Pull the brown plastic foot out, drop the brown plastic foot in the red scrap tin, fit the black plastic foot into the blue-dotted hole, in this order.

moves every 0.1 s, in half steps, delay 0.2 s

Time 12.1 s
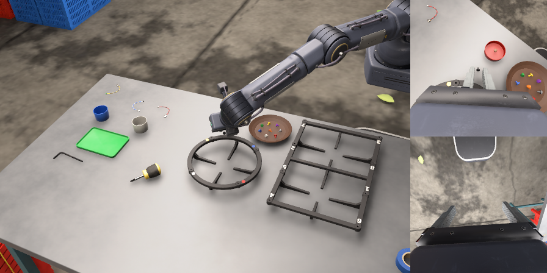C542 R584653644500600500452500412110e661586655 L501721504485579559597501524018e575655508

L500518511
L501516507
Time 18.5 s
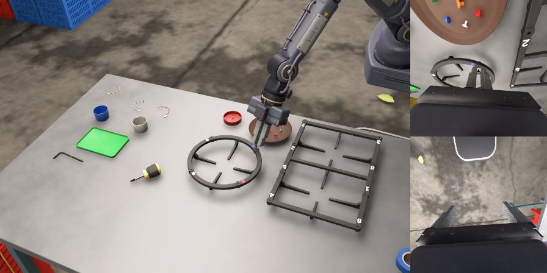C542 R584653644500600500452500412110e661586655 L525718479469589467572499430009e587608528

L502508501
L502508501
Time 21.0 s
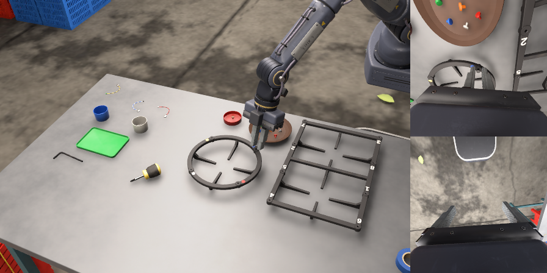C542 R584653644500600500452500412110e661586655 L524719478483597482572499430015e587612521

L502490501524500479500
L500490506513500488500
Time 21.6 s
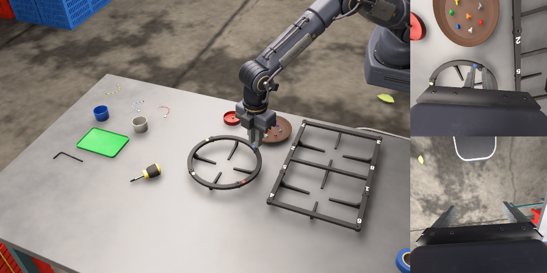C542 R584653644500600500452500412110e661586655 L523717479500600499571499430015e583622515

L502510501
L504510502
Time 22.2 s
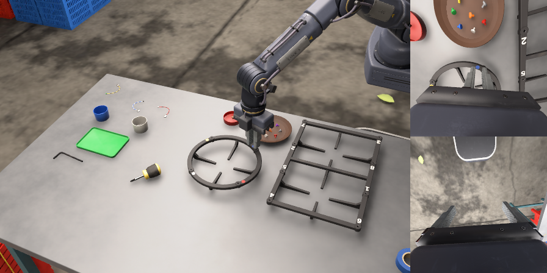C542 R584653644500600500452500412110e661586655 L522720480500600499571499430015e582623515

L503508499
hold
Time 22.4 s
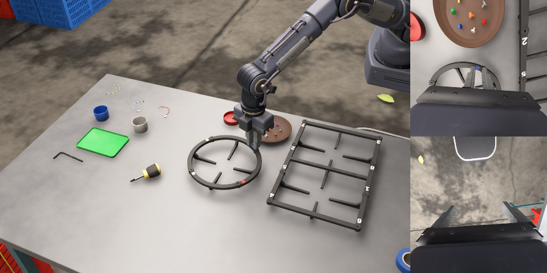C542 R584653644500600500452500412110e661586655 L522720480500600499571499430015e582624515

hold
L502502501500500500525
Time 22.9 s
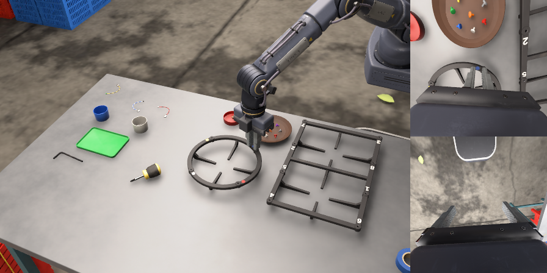C542 R584653644500600500452500412110e661586655 L522721480500600499571499430015e581624515

L501446492
L500438485
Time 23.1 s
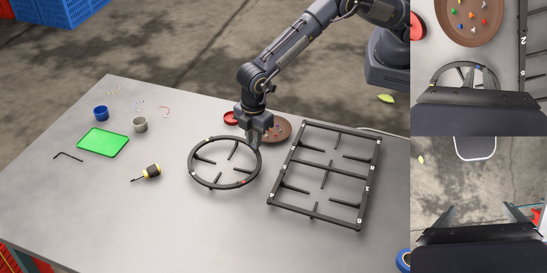C542 R583653644500600500452500412110e661586655 L522718480501600499571499430026e582623515

L497436481502500501500
L497444481
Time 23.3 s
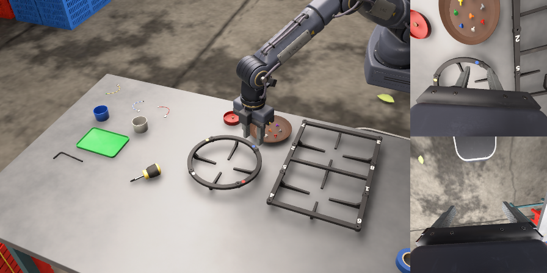C542 R584653644500600500452500412110e661586655 L522712479500600499571499430040e583621516

L498456484
L500468489
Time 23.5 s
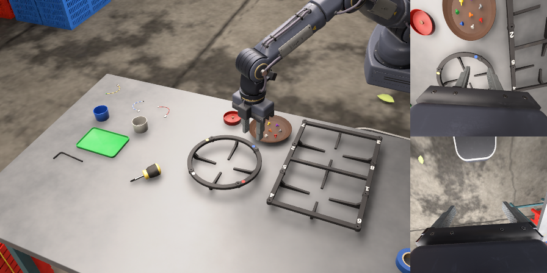C542 R584653644500600500452500412110e661586655 L521705477500600500571500430040e584620515

L502480494
L503490499
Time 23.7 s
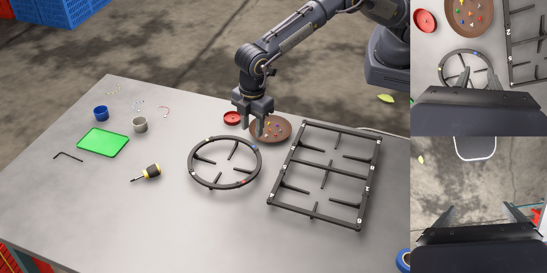C542 R584653644500600500452500412110e661586655 L521701475500600500571500430040e585620515

hold
hold
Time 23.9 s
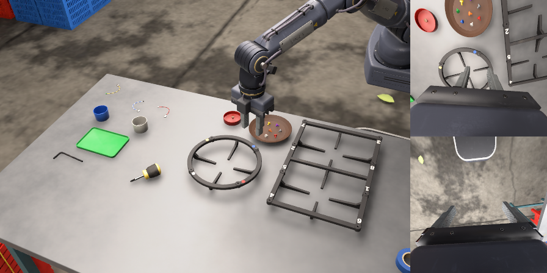C542 R584653644500600500452500412110e661586655 L521700474500600500571500430040e585620515

hold
hold
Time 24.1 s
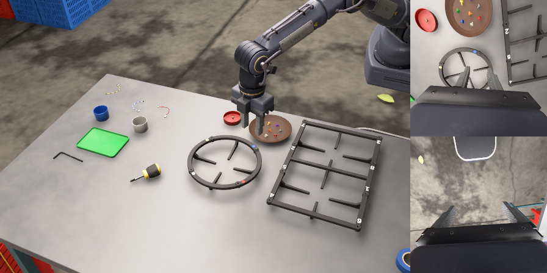C542 R584653644500600500452500412110e661586655 L521700474500600500571500430040e585620515

hold
hold
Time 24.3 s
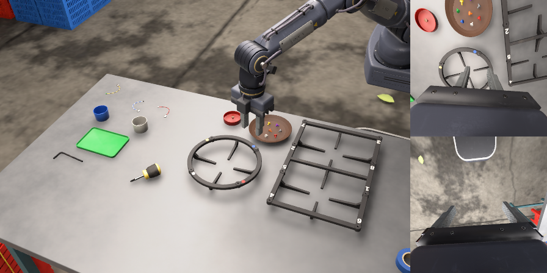C542 R584653644500600500452500412110e661586655 L521700474500600500571500430040e585620515

hold
hold
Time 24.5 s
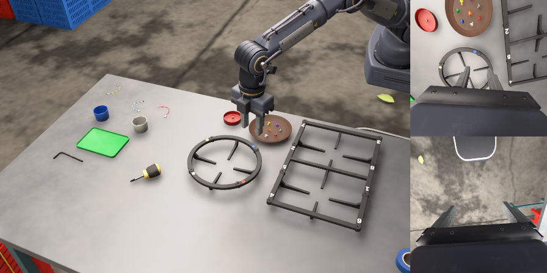C542 R584653644500600500452500412110e661586655 L521700474500600500571500430040e585620515

hold
hold
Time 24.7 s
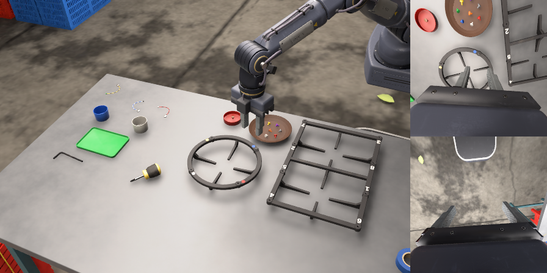C542 R584653644500600500452500412110e661586655 L521700474500600500571500430040e585620515

done
